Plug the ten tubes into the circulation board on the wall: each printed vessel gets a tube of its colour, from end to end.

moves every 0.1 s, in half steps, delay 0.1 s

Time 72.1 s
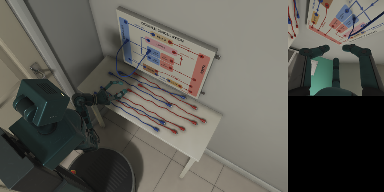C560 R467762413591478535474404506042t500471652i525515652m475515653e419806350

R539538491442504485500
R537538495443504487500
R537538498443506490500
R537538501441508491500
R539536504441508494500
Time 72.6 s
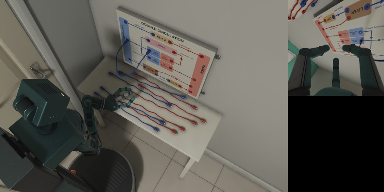C560 R478773411590487541464424555042t500471652i525515652m475515653e421807344

R539534507441508497500
R540534508441508497500
R539534510442508498500
R539532510440508500500
R537530511440510500500
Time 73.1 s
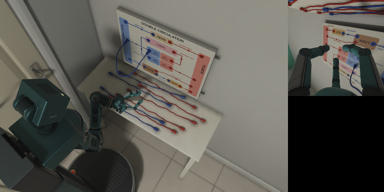C560 R490784413593508535468471590042t500471652i525515652m475515653e424806351

R537530511440510502500
R539530513441508504500
R539528513443508505500
R534524511445508506500
R521514506465504505500
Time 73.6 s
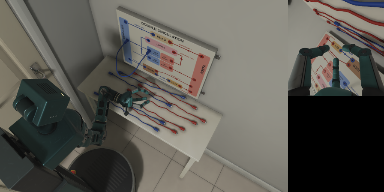C560 R499791416595525520475517595042t500471652i525515652m475515653e427804359

hold
R500500500
hold
R503502503496502501500
R516510507475504505500
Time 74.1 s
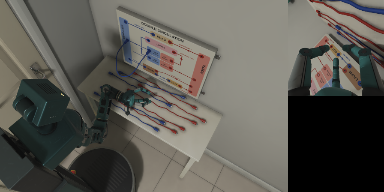C560 R501793416595528516476527593042t500471652i525515652m475515653e428803362

R530518512455506508500
R535520515445508511500
R535518515442508514500
R537516514443508515500
R537514514444508520500
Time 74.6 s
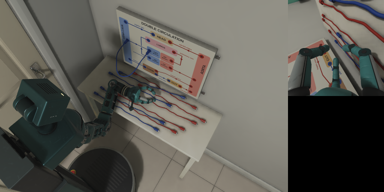C560 R509798419592540495477563575042t500471652i525515652m475515653e433798372

R537508517446508523500
R537504517449508529500
R534500516454508532500
R531498513459508536500
R532504508465506533500
